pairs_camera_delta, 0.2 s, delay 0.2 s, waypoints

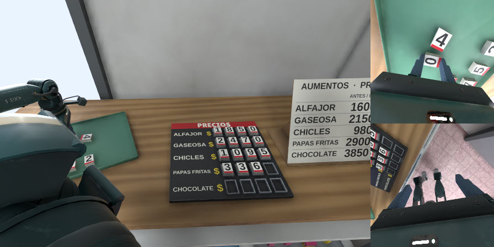R 335 104 235, 0 76 64, 76 42 -49, 110. L -429 55 678, 1 76 65, 39 60 -70, 37. Base. Head 40 40. Camera 505, 0 -76 -64

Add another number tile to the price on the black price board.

R: position x=+0 y=+0 z=+0 | L: position x=+8 y=-19 z=-18 rotation rx=+0.0 ry=-0.7 rz=+0.1 grip=-36 | base forward=+0 left=+0 turn_left=+0.0
